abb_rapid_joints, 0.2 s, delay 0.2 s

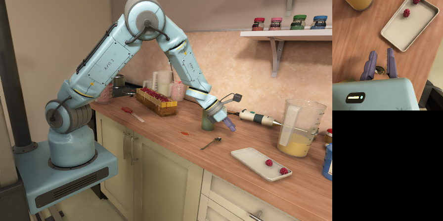R joints 64 37 40 113 -122 49 -75, 505 -390 1000, 34 -65 -68, -89 -46 1, 24. Torso joints 531. Base. Camera -147 -660 1269, 69 66 -31, 70 -71 5
MoveAbsJ [64.2,37.2,40.3,113.3,-122.1,48.6,-74.6], vmax, fine, tool0;
g_MoveTo 24.4;
Set_torso [531.5];
Set_base [0.0,0.0,0.0];

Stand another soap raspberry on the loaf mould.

MoveAbsJ [65.2,44.5,35.3,99.7,-116.4,49.5,-80.9], vmax, fine, tool0;
Set_base [0.0,0.2,0.0];
